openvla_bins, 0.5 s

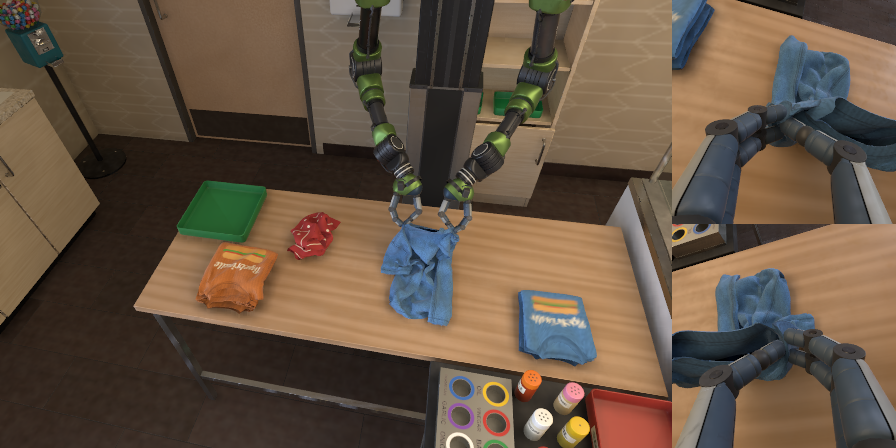R 213 -5 1415, -9 99 9, -94 -11 32, 0, tips 0 -7 141, 12 8 144, -12 9 144. L 362 14 1385, -12 99 10, -99 -12 6, 0, tips 0 5 141, 12 -6 144, -12 -6 144. Base. Camera 1190, -6 -68 -73

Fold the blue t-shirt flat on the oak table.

134 127 162 134 130 127 0 128 128 128 128 128 128 128 128 128 135 127 163 134 127 127 0 128 128 128 128 128 128 128 128 128 128 128 128
